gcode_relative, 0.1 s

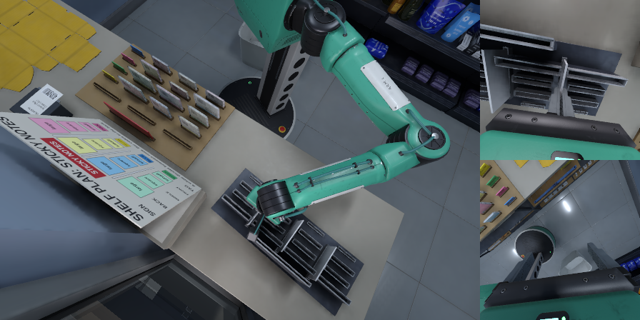R 378 -439 340, 0 0 -100, 0 -100 0, 110. L 446 587 70, 0 0 -100, 33 -94 0, 3. Base. Camera 591 595 795, -23 -24 -94, -86 51 8

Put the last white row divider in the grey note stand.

T2 G91 G1 X0.0 Y0.0 Z0.0 A0.1 B0.1 C0.1 S16.8
